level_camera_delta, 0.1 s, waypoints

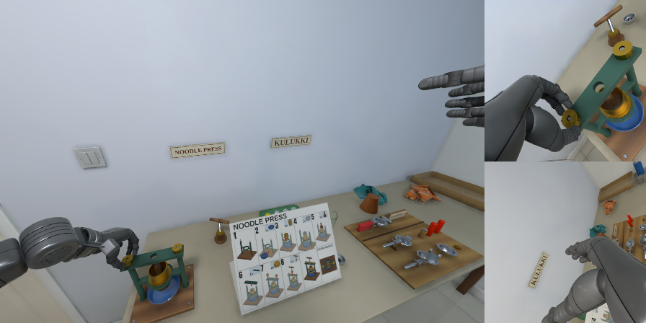R 306 0 264, -43 21 88, 90 15 41, 96, tips 15 -12 123, 21 106 124, 4 106 125, -13 107 122, -28 104 102. L -354 469 333, 0 100 0, -10 0 -99, 27, tips 19 -26 124, 24 -70 126, 5 -67 125, -10 -43 56, -22 -42 51. Base. Camera 695, 0 40 92, 100 0 0

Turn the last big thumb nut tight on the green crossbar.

R500500500499500500500t500500500 L501484506500500500512t497506500i500495500m501493500r500502506l500501504 B500501501
